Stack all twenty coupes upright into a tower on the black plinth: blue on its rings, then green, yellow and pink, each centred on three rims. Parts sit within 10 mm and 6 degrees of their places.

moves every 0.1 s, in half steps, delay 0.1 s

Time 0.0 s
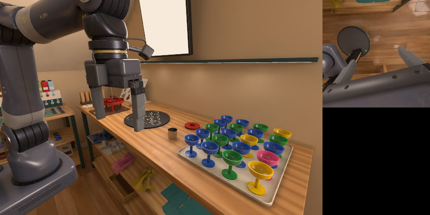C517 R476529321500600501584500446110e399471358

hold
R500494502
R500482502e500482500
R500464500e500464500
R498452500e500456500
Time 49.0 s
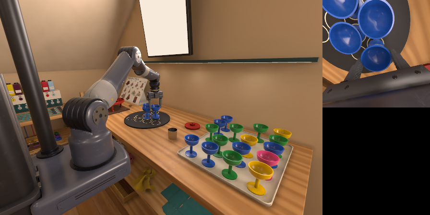C517 R486584513500600500593500538070e460491439

R498514500
R500508498500500500514
hold
hold
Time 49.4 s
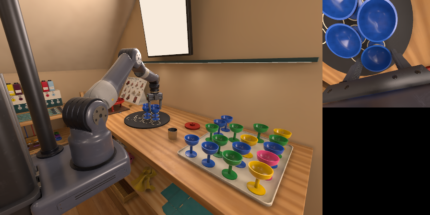C517 R486587513500600500593500538078e460493440

hold
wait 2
R503480488
R509464475
R522468446502504500500
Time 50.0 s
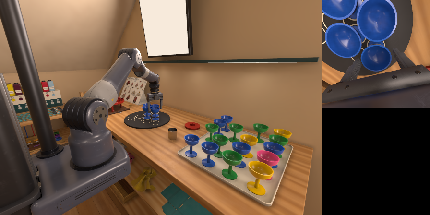C517 R486586513500600500593500538084e460492440

R532482419500508500503
R540488404500510500500
R540492402500512500500
R540494402500514502500
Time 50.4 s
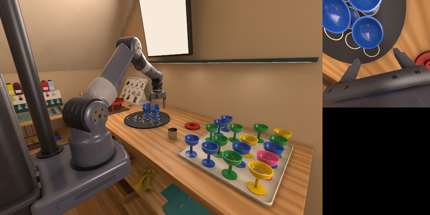C517 R493581498500600501594499533087e462480429

R540496402500516500500
R540498404498518500500
R540498404498518500500
R542498402500518500500
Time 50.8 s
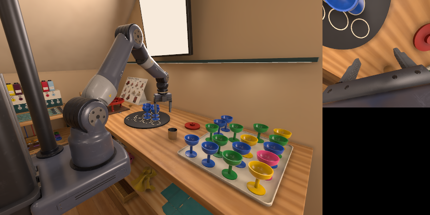C517 R502580477500600501598500521087e466471418

R540498402500518500500
R540498402498518500500
R542498402498518500500
R540498404500518500500
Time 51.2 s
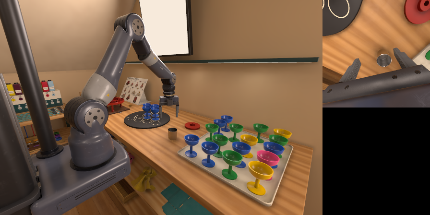C517 R511580455500600501600500508087e469465407

R540498402500518500500
R540498404498518500500
R542498404498518500500
R540498404500516500500
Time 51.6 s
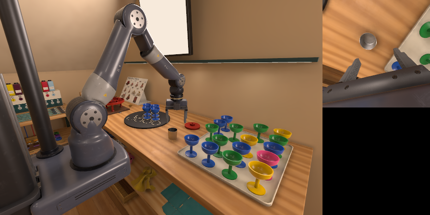C517 R521580432500600500600500492087e473461394

R540500404500514500500
R540498404498512498500
R537498409498510498500
R532498427500508500500
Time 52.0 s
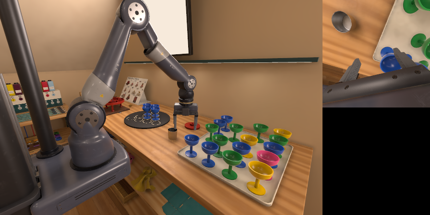C517 R529580413500600501598500483087e476460387

R521500448
R511500471498502500500
hold
hold
